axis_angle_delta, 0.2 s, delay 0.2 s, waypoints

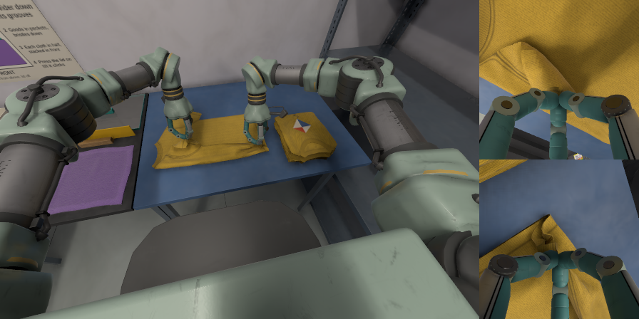R 517 -171 45, -34 0 -94, -48 86 17, 0, tips 0 -8 143, 5 3 142, -7 5 142. L 576 88 70, -22 0 -98, 86 -46 -19, 0, tips 0 8 142, 6 -5 142, -4 -4 141. Base. Head -12 54. Camera 99 -15 551, 57 -12 -82, -20 -98 0

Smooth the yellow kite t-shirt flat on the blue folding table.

right position: 0.8 0.0 -1.0; rotation: 0.22 0.98 0.00 1.1; gripper: 1.4; thumb: 0.0 1.8 -1.1; index: -2.1 -1.2 -1.7; middle: 2.3 -1.4 -1.8
left position: 1.7 0.0 -2.5; rotation: 0.13 -0.99 -0.03 1.8; gripper: 1.2; thumb: 0.0 -1.6 -1.1; index: -2.1 1.3 -1.7; middle: 2.0 1.2 -1.7
base: 0.0 0.0 0.0
head: -0.1 0.0
